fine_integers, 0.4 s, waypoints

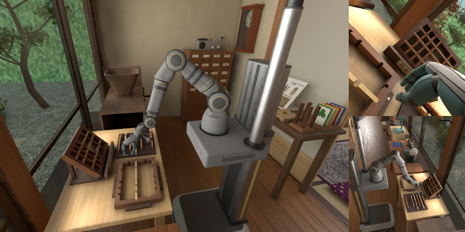R 492 -59 68, 6 -2 -100, 100 -1 6, 14, tips 13 26 105, 18 53 106, 3 53 106. Base. Camera 424 675 649, -20 -87 -45, -98 21 2
49243,-5882,6779,21874,21740,414,1421,1251,2591,10454,1791,5270,10555,335,5275,10554,0,0,0

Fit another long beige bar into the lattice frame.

52457,-22169,5889,21659,21356,1413,1433,1256,2602,10455,1788,5189,10551,338,5194,10555,2,3,-2
